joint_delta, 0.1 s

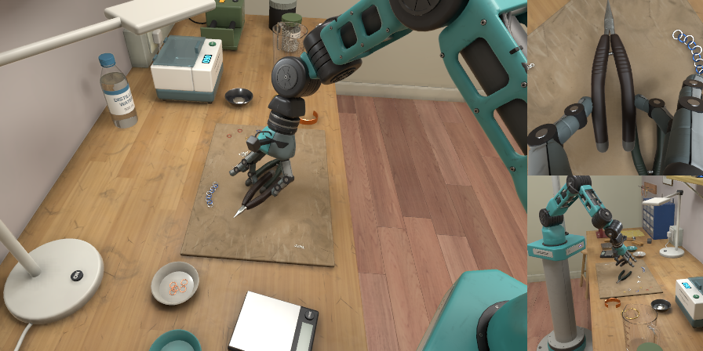R joints 17 51 93 -30 41 -1, 528 -29 67, -3 41 -91, 100 5 -1, 36, tips 0 -28 121, 19 71 120, 0 23 122, -19 71 120. Camera 211 372 612, 44 -55 -71, -77 -64 2

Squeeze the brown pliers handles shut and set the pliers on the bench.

R483523437486486621485t500535484i500505497m500454469r500505497
